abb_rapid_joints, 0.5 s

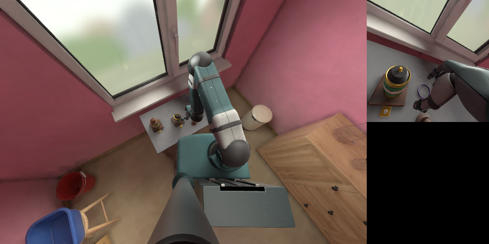R joints -19 70 126 -55 17, 422 152 108, -1 18 -98, 100 10 0, 45, tips 15 5 125, 15 88 126, 6 43 73. Torso joints 818. Camera -4 174 1023, 36 0 -93, 1 -100 0
MoveAbsJ [-19.2,70.4,126.0,-54.9,17.2], vmax, fine, tool0;
g_MoveTo 45.4;
Set_thumb [15.2,5.4,124.6];
Set_index [15.1,88.4,125.9];
Set_middle [6.3,43.2,72.7];
Set_torso [817.9];

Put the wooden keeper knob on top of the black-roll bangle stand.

MoveAbsJ [-13.7,77.8,128.1,-68.1,33.7], vmax, fine, tool0;
g_MoveTo 45.5;
Set_thumb [14.7,5.2,124.6];
Set_index [15.1,88.6,125.9];
Set_middle [6.3,43.2,73.8];
